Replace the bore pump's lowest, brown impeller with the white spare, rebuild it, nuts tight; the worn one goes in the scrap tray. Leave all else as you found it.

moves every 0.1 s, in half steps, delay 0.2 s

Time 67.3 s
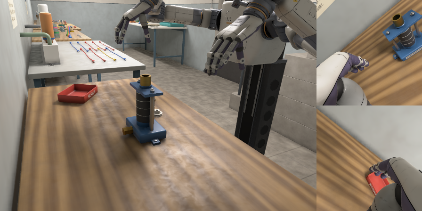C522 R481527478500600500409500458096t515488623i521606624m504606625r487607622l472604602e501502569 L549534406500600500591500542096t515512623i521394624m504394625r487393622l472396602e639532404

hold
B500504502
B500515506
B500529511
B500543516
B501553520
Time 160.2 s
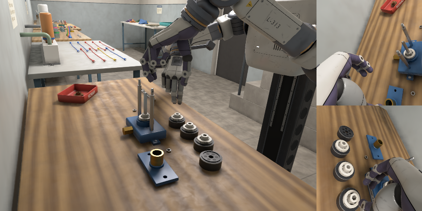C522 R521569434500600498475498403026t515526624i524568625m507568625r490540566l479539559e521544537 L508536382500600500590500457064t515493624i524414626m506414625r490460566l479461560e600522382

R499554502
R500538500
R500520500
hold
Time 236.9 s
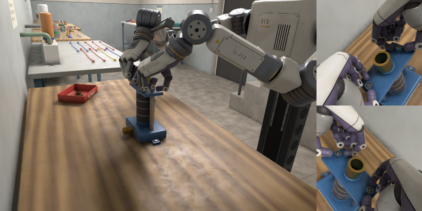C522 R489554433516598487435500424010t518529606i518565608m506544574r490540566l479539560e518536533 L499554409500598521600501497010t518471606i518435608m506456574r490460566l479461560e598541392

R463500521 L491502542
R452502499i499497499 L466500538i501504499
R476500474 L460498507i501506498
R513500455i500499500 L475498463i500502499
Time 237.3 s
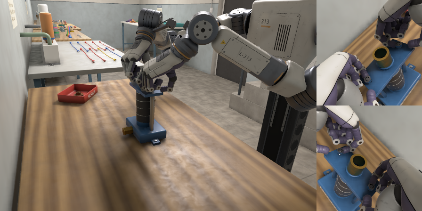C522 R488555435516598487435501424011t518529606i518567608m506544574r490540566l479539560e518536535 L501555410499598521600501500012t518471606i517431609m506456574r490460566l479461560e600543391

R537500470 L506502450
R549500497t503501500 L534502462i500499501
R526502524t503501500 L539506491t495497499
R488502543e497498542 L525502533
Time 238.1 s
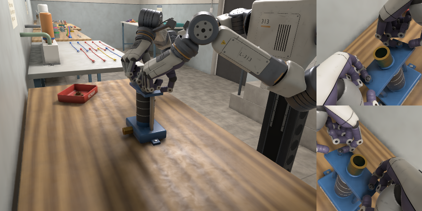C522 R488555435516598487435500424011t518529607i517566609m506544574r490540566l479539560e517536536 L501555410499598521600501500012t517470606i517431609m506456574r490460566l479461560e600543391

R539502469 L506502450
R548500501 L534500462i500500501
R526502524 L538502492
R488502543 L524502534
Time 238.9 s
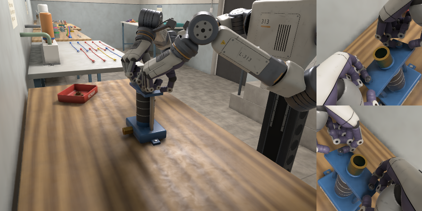C522 R488555435516598487435500424011t518529607i517566609m506544574r490540566l479539560e518536535 L501555411499598521600501500011t517470606i517432609m506456574r490460566l479461560e599543391

R537502470 L504502450
R548500501 L534502462e531510468
R526502526 L539504491
R486502542e497498542 L524502534t499499499
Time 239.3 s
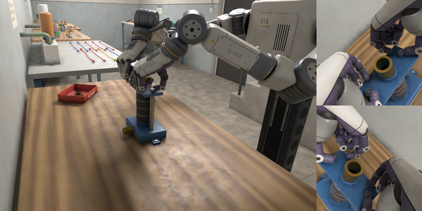C522 R488554431516598487435500424012t516527607i518565608m506544574r490540566l479539560e518536530 L497555409500598521600500499013t521474608i518435608m506456574r490460566l479461560e596540393

R463500530 L496498550
R454502500 L468498539
R478500471 L462500503i501504499
R511498455 L475500461i500501500
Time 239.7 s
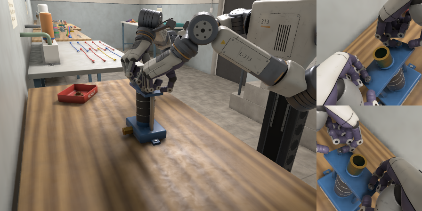C522 R488555435516598487435500424011t518529607i517566608m506544574r490540566l479539560e517536536 L501555411499598521600501500012t517471606i517432609m506456574r490460566l479461560e600543391

R537500470 L504502450
R548500501 L534500462
R526502526 L538502492
R486502542 L524502534
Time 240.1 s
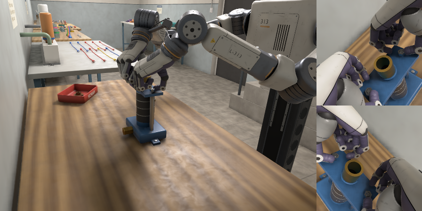C522 R488554431516598487435500424012t516527607i517565608m506544574r490540566l479539560e518535530 L497555409500598521600500499013t521473608i518435608m506456574r490460566l479461560e596540393

R461498529 L496500550
R454502500 L468500539
R467500481 L461500516i501505498
R483500479 L474500500i500501499
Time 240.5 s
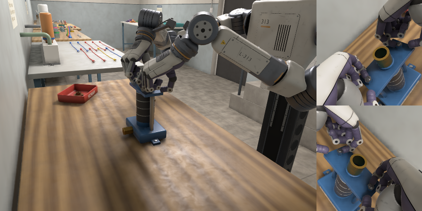C522 R488555435516598487435500424011t518529607i517566608m506544574r490540566l479539560e518536535 L501555411499598521600501500012t517471606i517432609m506456574r490460566l479461560e600543391

hold
L500498500
hold
hold
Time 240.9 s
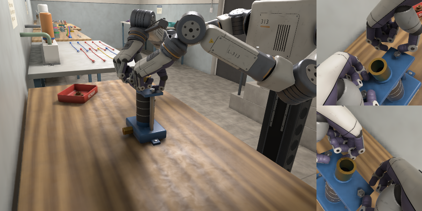C522 R484555432516598487435501424010t518529607i517565608m506544574r490540566l479539560e517535531 L496555413500598521600500499010t517471606i518435607m506456574r490460566l479461560e595540394

hold
R501502498t500500499
L499500497
hold
R501500498
hold
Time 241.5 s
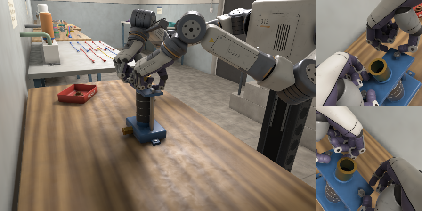C522 R484555433516598487435500424010t517529606i517565608m506544574r490540566l479539560e518535531 L496555413500598521600500499010t517471606i518435607m506456574r490460566l479461560e595540394

hold
R519500482t500500501 L500500474
R539500471 L503500453
R551502487t503500501 L524500454t499499500
R549504508e501508529 L543504471t495497499
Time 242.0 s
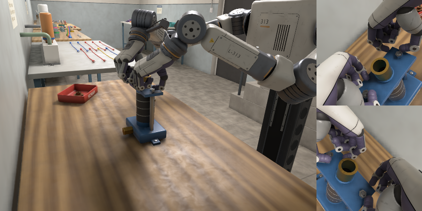C522 R485555432515598487434500425009t513530605i518565608m506544574r490540566l479539560e518535531 L496555411500598521600500499012t520472607i518435607m506456574r490460566l479461560e595540394

R511504529t506500500 L537508505t494497498
R473498538t501500500 L511502544t499499499
R453500517 L478498547
R461500485t499500500 L459498530i501504500
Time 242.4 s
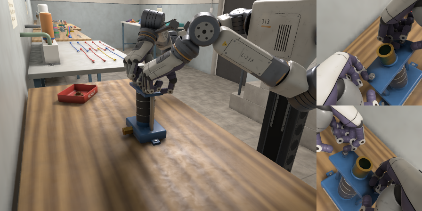C522 R491555433515598487435500424010t518529607i517566608m506544574r490540566l479539560e518537534 L502555407499598521600501500010t517470606i517434607m506456574r490460566l479461560e600543390

R495498461 L467498481
R527500457 L488502451i500501500
R544502484 L522502455
R544504510t506502499 L541504472
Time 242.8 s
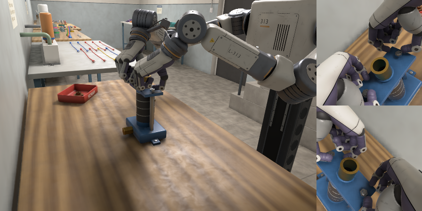C522 R485555432516598487435501424011t514528607i518565608m506544574r490540566l479539560e518535531 L496555411500598521600500499011t520472607i518436608m506456574r490460566l479461560e596540394

R507504534t502501499 L536506507t494498499
R474500539 L511500544t499500500
R456498516t499500500 L478498545
R458500486 L459500528
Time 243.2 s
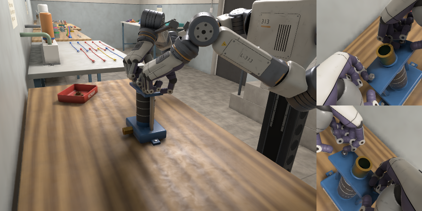C522 R491555433516598487435500424010t518529606i518566608m506544574r490540566l479539560e518537534 L502555408499598521600501500010t517471606i517434608m506456574r490460566l479461560e600543390

R493500460 L466498483
R527500457 L488500451
R546500485e500502504 L521500457
R544504508t506501500 L541504472t495498499
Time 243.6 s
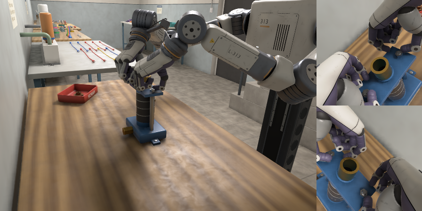C522 R485555432516598487435501424011t513529607i517565608m506544574r490540566l479539560e518536531 L496555411500598521600500499011t520472607i518435608m506456574r490460566l479461560e596540394

R505506533 L534506508t495498499
R474500539t501500500 L511500544t499499500
R458500517 L478498545
R461500485 L459500528t501500500
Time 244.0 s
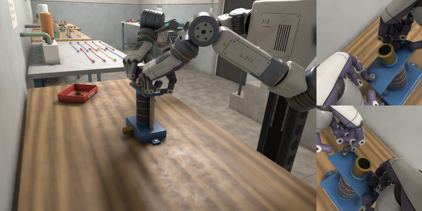C522 R491555433516598487435500424010t518530607i517566608m506544574r490540566l479539560e518536534 L502555408499598521600501500011t517471606i517434608m506456574r490460566l479461560e600543390

R493500460 L467500481
R527500457 L488502451
R546500485 L522500455e523500473
R546502509t506501499 L541502472
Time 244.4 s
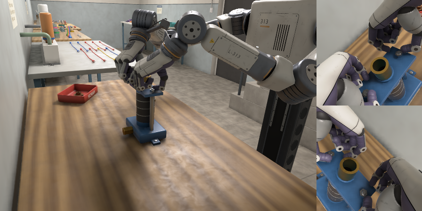C522 R485555432516598487435501424011t514528607i518565608m506544574r490540566l479539560e518535531 L496555411500598521600500499012t520472607i518435608m506456574r490460566l479461560e596541394

R507504534 L534504512t497497499
R474500539t500501500 L512500549t499499500
R456500516t499500500 L480498546
R459502484 L460500526
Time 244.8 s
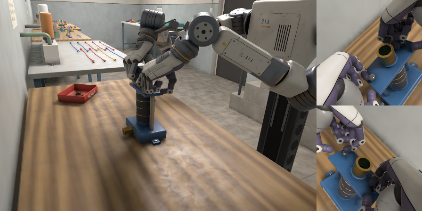C522 R491555433516598487435500424011t518529606i518566608m506544574r490540566l479539560e518537534 L502555408499598521600501500011t517471607i517434608m506456574r490460566l479461560e600542390

R495500461 L465500480
R527500457 L486502451t501500500
R546500485t502501500 L522500455
R544502508e501506529 L541504472t495497498
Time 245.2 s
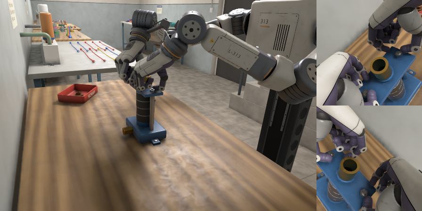C522 R485555432516598487435501424011t514528607i518565608m506544574r490540566l479539560e518536531 L496555411500598521600500499012t520472608i518435608m506456574r490460566l479461560e596540394

R505504533 L535506511
R472500540 L511500546
R456500516 L480498546t501500500
R461502485 L460500526
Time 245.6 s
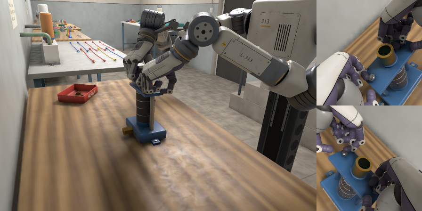C522 R491555433516598487435500424010t518529606i517566608m506544574r490540566l479539560e518536534 L502555408499598521600501500010t517470606i517434608m506456574r490460566l479461560e600542390

R495500461 L465500480
R527500457 L488502451
R546500485 L521500457t499500500
R544504508 L541504472t494499499
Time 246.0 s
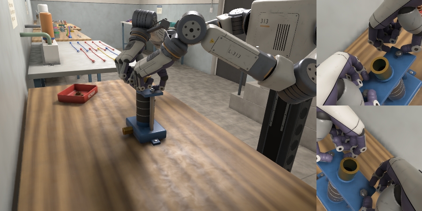C522 R485555432516598487435500424011t514528607i518565608m506544574r490540566l479539560e518535531 L496555411500598521600500499011t521472607i518435608m506456574r490460566l479461560e596540394

R507504534 L535504504t493498499
R477500542 L516500544t498499500
R470500535 L503498545t501500500
L500502539t501500500
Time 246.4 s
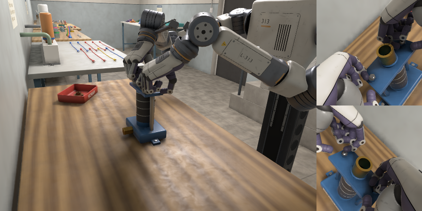C522 R491555433516598487435500424010t518530606i518566608m506544574r490540566l479539560e518537534 L502555407499598521600501500011t517471606i517434608m506456574r490460566l479461560e600543390

Li501506498
Ri500499500 Li500502499
hold
Li500499500
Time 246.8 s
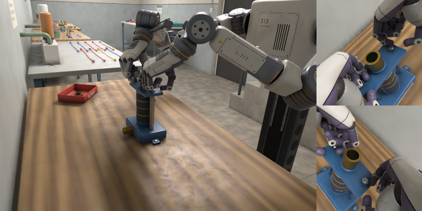C522 R488555437516598487435500424010t518530606i518565608m506544574r490540566l479539560e518537537 L502555413500598521600500499010t517471606i518436607m506456574r490460566l479461560e600544392

hold
R499500502 L499500502i500499501
L499500502
hold
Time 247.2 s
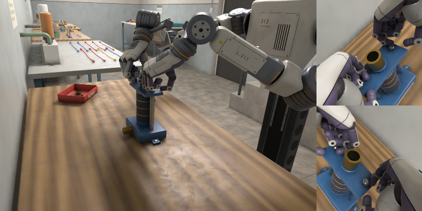C522 R488555437516598487435500424009t518530606i518564608m506544574r490540566l479539560e518537537 L502555413500598521600500499010t517470606i518435607m506456574r490460566l479461560e600544392

hold
R486500483 L478500501i500501500
R476500466 L458500497
R494500454 L461500474
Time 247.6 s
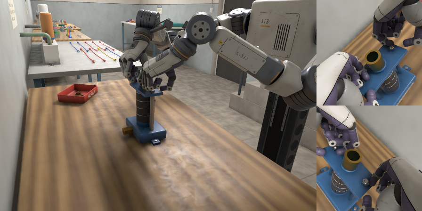C522 R488555437516598487435500424009t518530606i518564608m506544574r490540566l479539560e518537537 L502555413500598521600500499010t517470606i518435608m506456574r490460566l479461560e600544392

R524500460 L485500454
R545502487 L520500459
R544504510e500508530 L541506472
R507504534e497502542 L538506503t494498499
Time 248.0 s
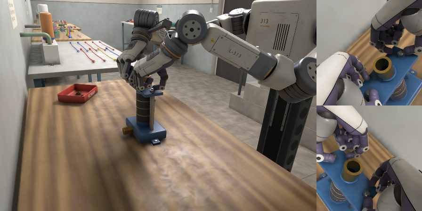C522 R488555431516598486435500424011t515528607i518564608m506544574r490540566l479539560e518536530 L496555410500598521600500499012t523473608i518436608m506456574r490460566l479461560e596540394

R474500539e497496533 L514500543t499499500
R456500516 L480500546
R457502488i500498499 L459502528i501505498
R492500462 L464500482i500503499
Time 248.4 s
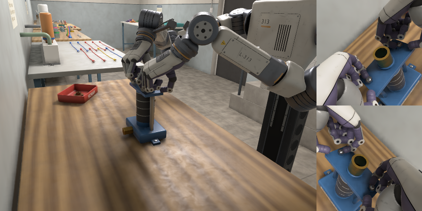C522 R489555435516598487435500424010t518530606i517566608m506544574r490540566l479539560e518536535 L501555411499598521600501500012t517470607i517432609m506456574r490460566l479461560e600543391

R527500457 L488502453i500501500
R546500485 L523502458
R544502510 L542506473t495499499i500499500
R505504535 L536504502t493499498e528518480
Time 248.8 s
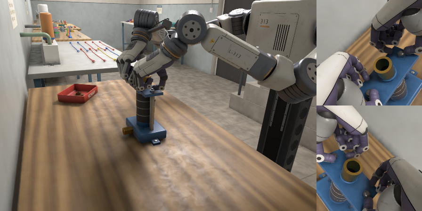C522 R488555431516598486435500424011t515528607i518565608m506544574r490540566l479539560e518535531 L496555410500598521600500499011t524472608i518436608m506456574r490460566l479461560e595540394

R473500536 L512500542t498500499
R457500514 L479500548
R459502489 L458502536i501504499
R491500466i500499500 L464500489t501500500i501504499
